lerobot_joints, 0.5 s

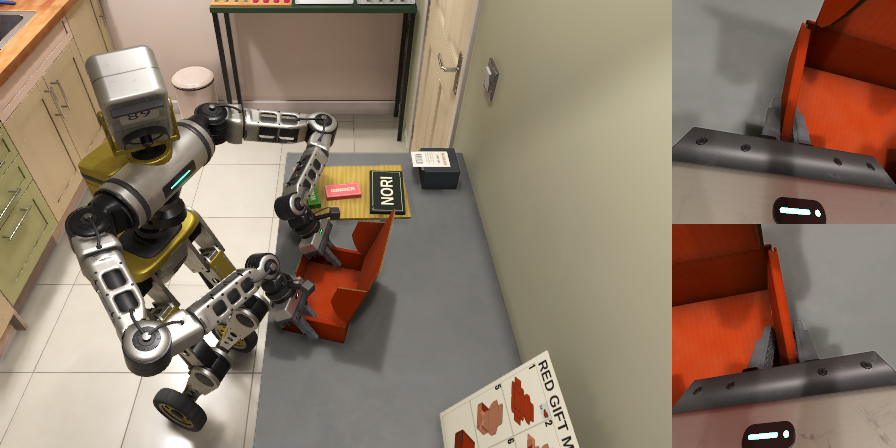R joints 76 34 -90 111 41 -80 69, 505 -97 26, 59 -1 -81, 18 -97 14, 27. L joints 78 36 -94 119 41 -88 97, 463 122 25, 57 11 -81, 19 -98 0, 9. Torso joints 375. Base. Camera 824 -672 1053, -29 64 -71, 91 42 0
{"right_j1.pos": 76.2, "right_j2.pos": 33.9, "right_j3.pos": -90.5, "right_j4.pos": 110.6, "right_j5.pos": 40.7, "right_j6.pos": -79.9, "right_j7.pos": 68.6, "right_grip.pos": 24, "left_j1.pos": 78.1, "left_j2.pos": 36.3, "left_j3.pos": -94.3, "left_j4.pos": 119.0, "left_j5.pos": 40.8, "left_j6.pos": -88.3, "left_j7.pos": 96.7, "left_grip.pos": 9, "t1.pos": 374.7, "forward.pos": 0.0, "left.pos": 0.0, "turn_left.pos": 0.0}

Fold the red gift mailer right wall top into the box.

{"right_j1.pos": 76.3, "right_j2.pos": 35.5, "right_j3.pos": -90.1, "right_j4.pos": 111.1, "right_j5.pos": 40.4, "right_j6.pos": -79.3, "right_j7.pos": 67.6, "right_grip.pos": 21, "left_j1.pos": 77.2, "left_j2.pos": 36.0, "left_j3.pos": -95.4, "left_j4.pos": 118.6, "left_j5.pos": 39.0, "left_j6.pos": -87.6, "left_j7.pos": 97.2, "left_grip.pos": 7, "t1.pos": 373.8, "forward.pos": 0.0, "left.pos": 0.0, "turn_left.pos": 0.0}
